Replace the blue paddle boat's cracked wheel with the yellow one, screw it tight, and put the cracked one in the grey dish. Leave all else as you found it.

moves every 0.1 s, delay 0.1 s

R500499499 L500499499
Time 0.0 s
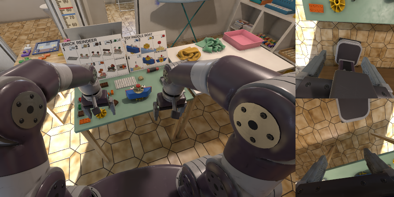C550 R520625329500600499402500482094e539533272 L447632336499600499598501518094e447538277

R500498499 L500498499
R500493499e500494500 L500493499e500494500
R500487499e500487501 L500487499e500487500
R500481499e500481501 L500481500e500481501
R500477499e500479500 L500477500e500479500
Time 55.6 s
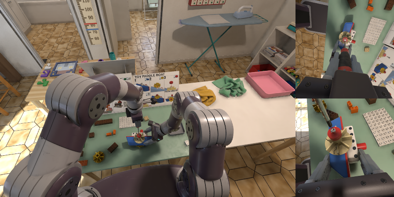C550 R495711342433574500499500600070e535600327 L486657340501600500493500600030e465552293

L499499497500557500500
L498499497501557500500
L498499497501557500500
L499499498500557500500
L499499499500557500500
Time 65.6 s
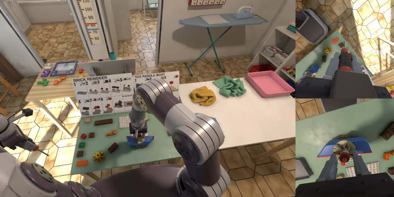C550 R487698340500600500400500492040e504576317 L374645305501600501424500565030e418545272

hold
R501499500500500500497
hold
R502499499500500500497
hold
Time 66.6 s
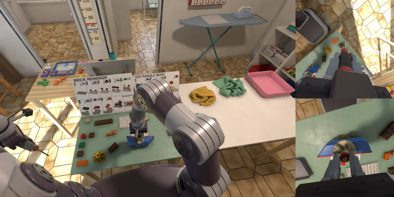C550 R487698340500600499400500492026e504576317 L374645305501600501424500565030e418545272

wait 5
R502500500
hold
hold
hold
R501495499
R501490499
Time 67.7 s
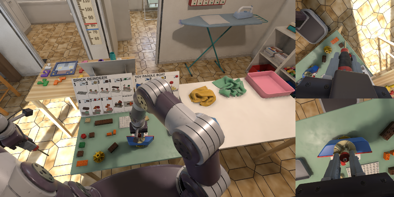C550 R487698340500600499400500492026e505576317 L374645305501600501424500565030e418545272

R501483499
R502479499
R501485499
hold
hold
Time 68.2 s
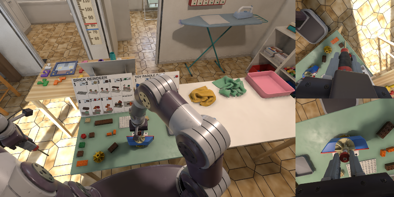C550 R487691340500600500400500492026e507570314 L374645305501600501424500565030e418545272

hold
hold
hold
R522500515
R543501530
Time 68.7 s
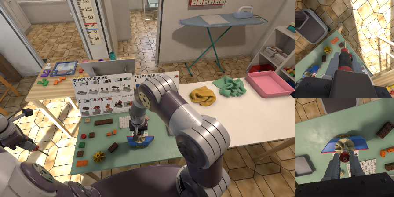C550 R488691340500600499400500491026e509571316 L374645305501600501424500565030e418545272

R553501536
R552502536
R546508531501500499500
R539517525
R526532517
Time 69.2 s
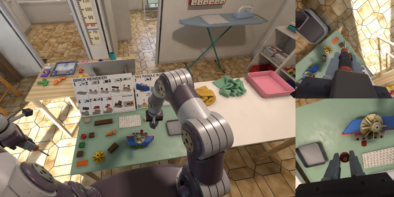C550 R512694357499600499400499492026e524576327 L374645305501600501424500565030e418545272

R514546510
R506556504
R502557501
R501544499
R501528499
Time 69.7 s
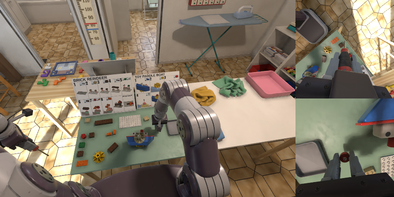C550 R518717361500600499400500492026e524595335 L374645305501600501424500565030e418545272

R500513500
R500506499501500500520
hold
hold
hold
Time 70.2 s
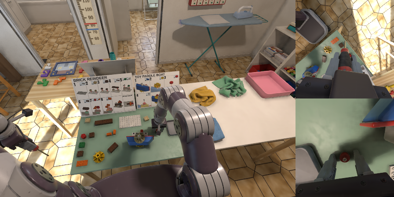C550 R518725361500600500400500492046e524602337 L374645305501600501424500565030e418545272

hold
hold
R501477499
R501454499
R501444499
R500445497
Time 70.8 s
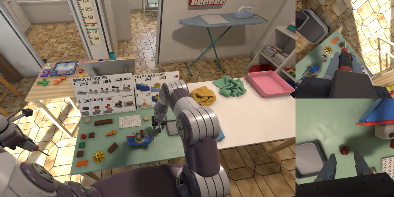C550 R518710361500600501400500492046e525588333 L374645305501600501424500565030e418545272

R494452494
R486462489
R475475482
R466486475
R460494470
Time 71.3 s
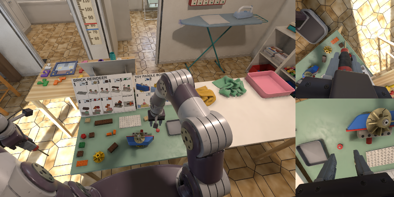C550 R510694356500600501400500492046e522574326 L374645305501600501424500565030e418545272

R457498468
R455500466499500501500
R458500468
R474500479
R491500491
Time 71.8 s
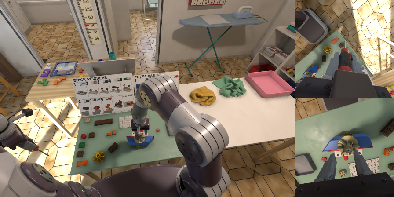C550 R488693341501600500400501492046e507572316 L374645305501600501424500565030e418545272

hold
hold
R500511499
R499521499
R499520500
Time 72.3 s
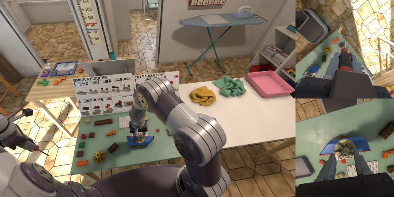C550 R487696340500600499400500492046e505574316 L374645305501600501424500565030e418545272

R500513500
hold
R502501499
hold
R501499499500500500460
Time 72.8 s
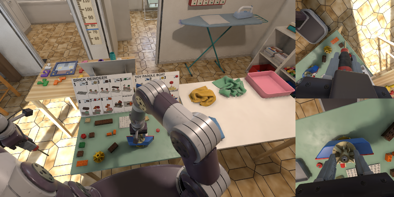C550 R487701340500600500400500492046e503579318 L374645305501600501424500565030e418545272

R501499499500500500460
R501499499500500500466
hold
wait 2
R501490500
R501480500
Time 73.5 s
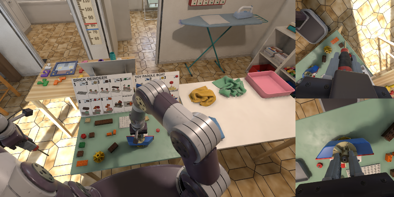C550 R487701340500600499400500492023e503579318 L374645305501600501424500565030e418545272

R501476499
R503476499500500500500
R512479504
R524483510
R538496517
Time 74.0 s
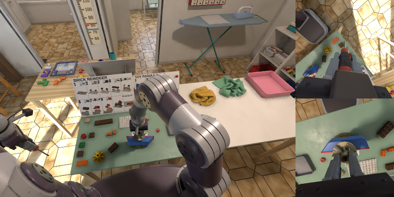C550 R490689341500600500400500492023e510569315 L374645305502600501424500565030e418545272

R549509521
R555516523
R556517524e532516518 Le500499500
R555517523
R555516523
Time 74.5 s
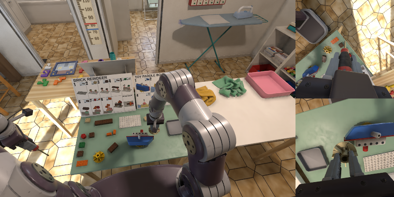C550 R512694351499600499400499492023e522573323 L374645305501600501424500565030e418545272

R555516523
R556517523
R556517524
R552515522
R533509513
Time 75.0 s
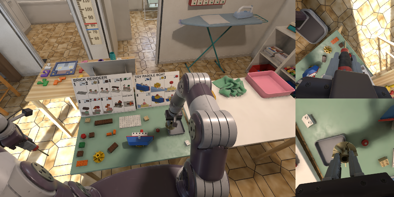C550 R541703363499600499400498492023e541583332 L374645305501600501424500565030e418545272

R513503504
hold
hold
hold
hold
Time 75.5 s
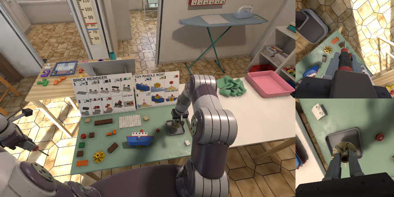C550 R549705367500600500400500492023e546586334 L374645305501600501424500565030e418545272

R500500500
hold
R500499500
R500499500
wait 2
R500520500
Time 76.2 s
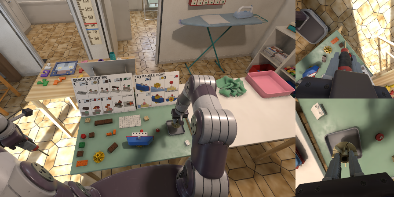C550 R549705367500600500400500492023e546586334 L374645305501600501424500565030e418545272

R500538500
R501535499
R501519500
R500509499
R500504498501500500523
